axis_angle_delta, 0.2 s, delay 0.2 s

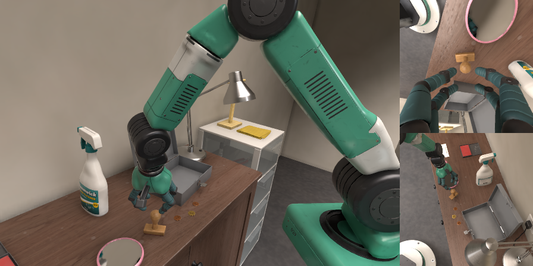R 466 -226 120, -7 -37 -93, 97 -24 2, 33, tips 18 -25 147, 18 24 146, -18 24 146, -18 -25 146. Camera 472 326 534, -18 -92 -34, -98 16 10

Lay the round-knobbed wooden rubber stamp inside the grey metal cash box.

position: 0.0 -0.1 -1.1; rotation: 0.17 0.56 0.81 2.3; gripper: 3.6; thumb: 0.0 -0.1 0.0; index: 0.0 0.2 0.0; middle: 0.0 0.2 0.0; ring: 0.0 -0.2 0.0
